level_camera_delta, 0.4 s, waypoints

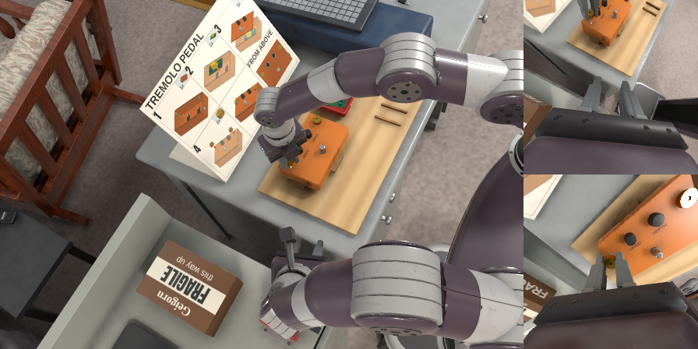R -129 973 512, 0 100 0, 86 0 51, 20. L -85 905 275, 11 73 67, 99 0 -17, 34. Base. Camera 1827, -18 88 44, 98 19 0

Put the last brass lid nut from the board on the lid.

R500518500500500500480 L500500500500500500500 B500500500
